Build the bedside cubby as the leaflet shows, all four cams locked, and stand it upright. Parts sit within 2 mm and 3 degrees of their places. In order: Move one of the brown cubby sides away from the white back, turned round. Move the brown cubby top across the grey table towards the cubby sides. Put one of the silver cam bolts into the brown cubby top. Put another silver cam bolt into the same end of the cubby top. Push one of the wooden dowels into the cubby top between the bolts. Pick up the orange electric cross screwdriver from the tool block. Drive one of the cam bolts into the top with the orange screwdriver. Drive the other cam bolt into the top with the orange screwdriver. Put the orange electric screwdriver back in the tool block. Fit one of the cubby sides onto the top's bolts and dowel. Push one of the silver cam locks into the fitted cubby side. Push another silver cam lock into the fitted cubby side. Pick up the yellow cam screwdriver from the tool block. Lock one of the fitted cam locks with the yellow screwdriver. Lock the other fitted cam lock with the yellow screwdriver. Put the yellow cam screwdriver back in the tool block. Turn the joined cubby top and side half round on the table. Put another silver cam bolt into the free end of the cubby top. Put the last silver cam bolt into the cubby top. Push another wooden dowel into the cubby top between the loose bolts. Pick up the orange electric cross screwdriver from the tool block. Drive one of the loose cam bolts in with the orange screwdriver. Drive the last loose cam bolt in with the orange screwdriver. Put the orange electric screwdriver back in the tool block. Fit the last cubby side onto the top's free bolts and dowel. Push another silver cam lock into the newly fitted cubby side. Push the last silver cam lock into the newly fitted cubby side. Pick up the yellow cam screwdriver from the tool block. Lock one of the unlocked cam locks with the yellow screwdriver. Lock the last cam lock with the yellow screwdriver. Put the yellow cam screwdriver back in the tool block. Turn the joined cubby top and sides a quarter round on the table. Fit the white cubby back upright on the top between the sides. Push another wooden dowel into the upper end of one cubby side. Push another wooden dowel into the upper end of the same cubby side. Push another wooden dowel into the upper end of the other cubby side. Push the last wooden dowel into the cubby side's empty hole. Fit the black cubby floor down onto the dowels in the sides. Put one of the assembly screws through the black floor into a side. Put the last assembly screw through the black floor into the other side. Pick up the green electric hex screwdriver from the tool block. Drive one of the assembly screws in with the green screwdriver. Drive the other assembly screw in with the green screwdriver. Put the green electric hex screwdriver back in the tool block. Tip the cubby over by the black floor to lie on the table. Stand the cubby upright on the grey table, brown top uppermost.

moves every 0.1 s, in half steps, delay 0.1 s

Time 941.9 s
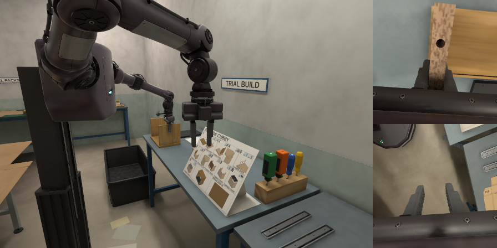C513 R509545386500600500599500515036e458463333 L465603620502600501461500592016e414503571

L497502501498496503528
hold
L501500496
hold
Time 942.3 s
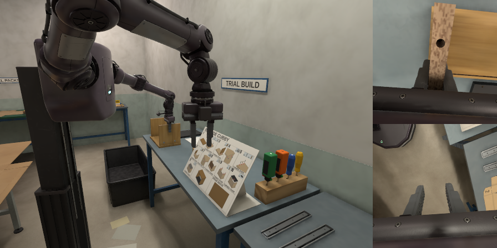C513 R509546386500600500599500515036e458463333 L465603620500600500459500591020e419504570

hold
hold
hold
L499484494
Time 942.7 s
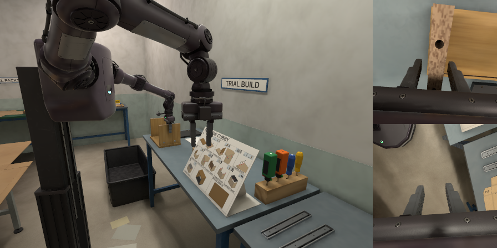C513 R509545386500600500599500515036e458463333 L465603621500600500459500591044e418504570

L498468496
L497450498
L496440495
L496434495
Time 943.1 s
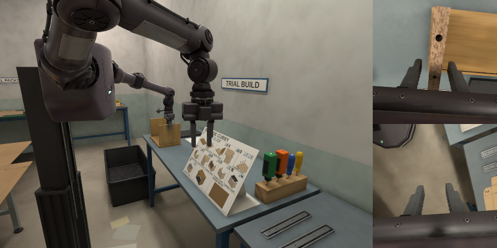C513 R509545386500600500599500515036e458463333 L465596621500600500459500591044e416501571

L498436496
L498446496
L498462496
L497480498
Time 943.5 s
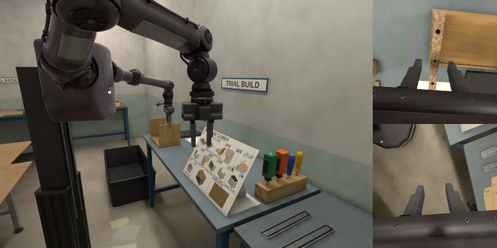C513 R509545386500600500599500515036e458463333 L465583620501600500459500591044e411496573

hold
hold
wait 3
L499498494
hold
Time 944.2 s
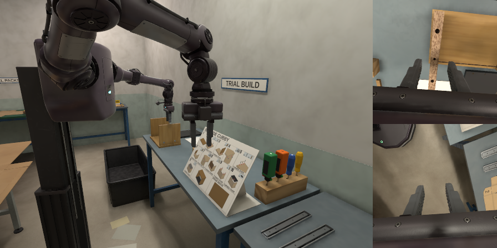C513 R509545386500600500599500515036e458463333 L465582620500600500459500591044e410495573

hold
hold
B501501500
B502505501
B504511503
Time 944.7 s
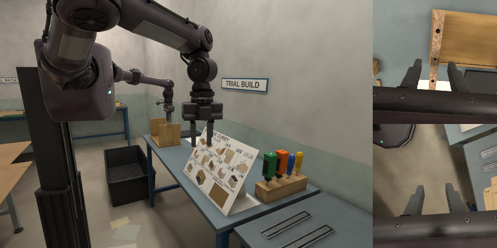C513 R509545386500600500599500515036e458463334 L465582620500600500459500591044e411495573

B507517505
L498502503 B510522506
B512527507
B514532508
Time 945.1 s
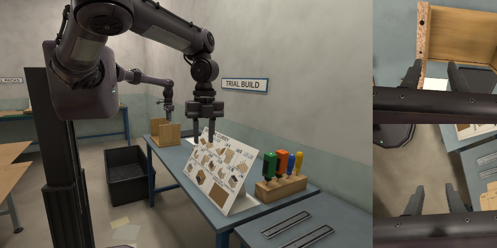C513 R513545399500600500599500517036e463463346 L464582632500600500457500590044e411495584

B516537510
B518541511
B520545512
B521548512
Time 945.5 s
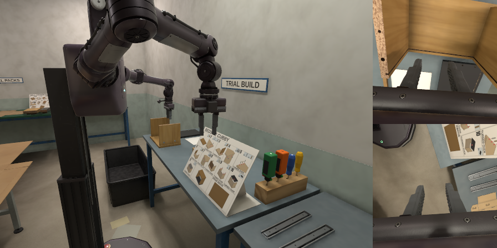C513 R518545418500600500598500519036e469463361 L463582650500600500455500589044e411495598

B522551513
B523554514
B524557515
B525559516
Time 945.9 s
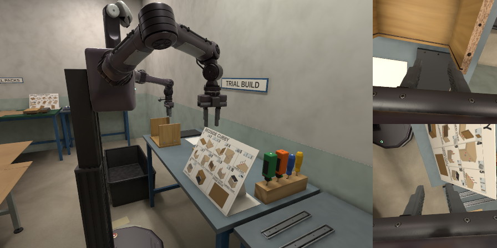C513 R525545448500600500597500523036e478463388 L460582678500600500451500587044e411495623

B526560516
B526560516
B526560516
B526560516
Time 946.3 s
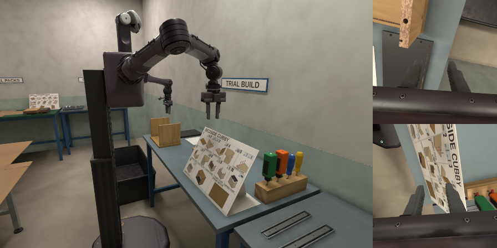C513 R532545488500600500596500529036e490463429 L455582714500600500446500584044e408495659

B525560515
B525558515
B524556515
B523554515
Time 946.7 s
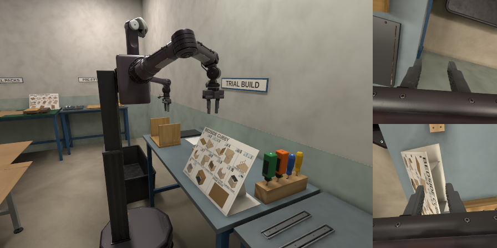C513 R536545518500600500594500533036e495463453 L450582740500600500443500582044e405495681

B522552514
B521548512
B519544511
B517540511
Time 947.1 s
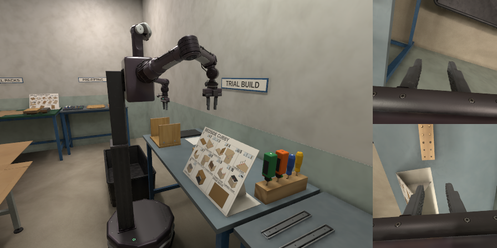C513 R539545548500600500593500537036e501463482 L443583766500600500439500580044e401495706

B516535510
B514530508
B511526506
B509521505
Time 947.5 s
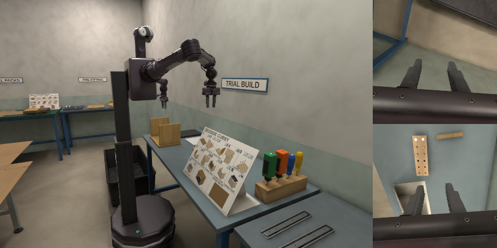C513 R540545568500600500592500539036e504463502 L438582784500600500437500578044e397495723

B507516504
B505510503
hold
hold
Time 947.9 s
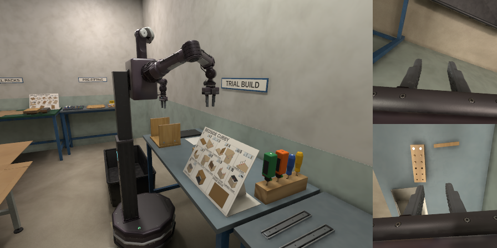C513 R540545577500600500592500540036e505463511 L436583791500600500436500577044e396495731

hold
hold
hold
hold
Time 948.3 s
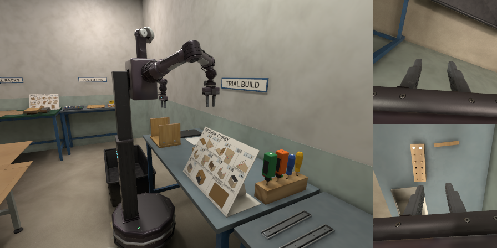C513 R541545575500600500592500540036e505463512 L436582790500600500436500577044e396495731

R499502499
R499510496e503510503 L499506496e506512500
R498522494e503522503 L499518493e506524500
R499532496e502532506 L500530494e508534500
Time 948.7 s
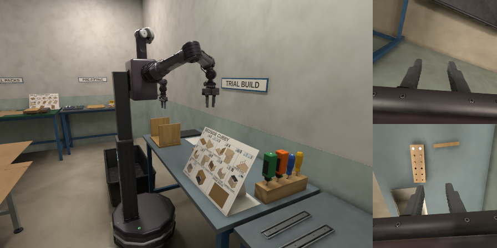C513 R540547576500600500592500540036e506464512 L436584790500600500436500577044e396496731

R500542497e502540506 L500542497e508544500
R499552499e505546506 L499552499e510550499
R499548499e504544504 L497548497e508546500
R497544497e503542503 L499542496e507544499
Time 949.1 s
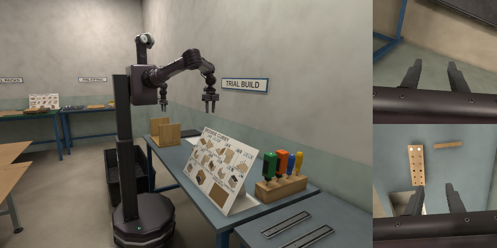C513 R540558576500600500592500540036e506473512 L436594790500600500436500577044e397505731

R499538496e503540503 L497534497e506542500
R499536496e501538504 L497534497e506540500
R499540496e502540506 L499538496e508544500
R497544497e504542504 L499542496e508546500
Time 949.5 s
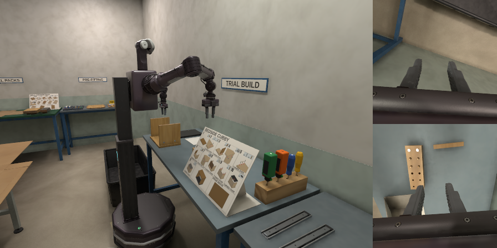C513 R540567576500600500592500540036e506482512 L436603790500600500436500577044e397514731

R499538499e504538504 L499536496e506542500
R500536497e502536506 L500534497e506538500
R499538496e501540504 L497536497e508542500
R497540497e503542503 L497540497e508544500
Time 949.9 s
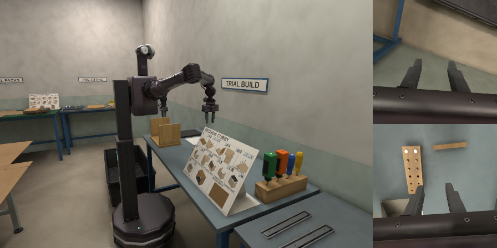C513 R541576576500600500592500540036e506491512 L436612790500600500436500577044e397523731

R499536499e504538504 L499536496e506540500
R500526497e501532504 L500524497e506536500
R499514496e501520504 L497510497e504524502
hold
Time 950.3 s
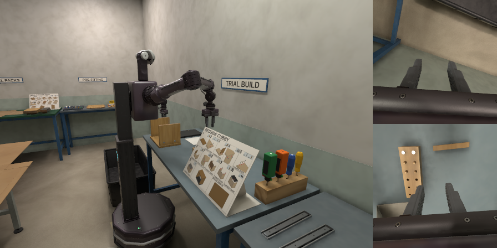C513 R541583576500600500592500540036e506500512 L436620790500600500436500577044e396532731

hold
hold
L500500497
R499500499500500500534 L500500497500500500526
